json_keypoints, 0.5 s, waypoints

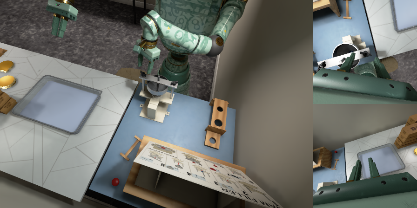R 617 -409 435, 76 3 -65, 3 -100 -1, 22. L 522 -42 313, 20 -7 -98, -39 -92 -1, 56. Base. Camera 1012 208 875, -49 -17 -85, -41 91 5
{"right": {"points": [525.9, -412.3, 512.6, 616.8, -388.3, 435.1, 617.9, -430.3, 434.8]}, "left": {"points": [498.5, -34.2, 430.2, 507.3, -77.3, 312.3, 536.5, -7.4, 313.3]}, "base": [0.0, 0.0, 0.000]}

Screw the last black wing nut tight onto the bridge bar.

{"right": {"points": [525.7, -412.3, 512.7, 616.6, -388.2, 435.3, 617.7, -430.2, 434.9]}, "left": {"points": [532.2, -47.2, 439.7, 517.9, -81.6, 319.5, 546.8, -11.6, 319.9]}}
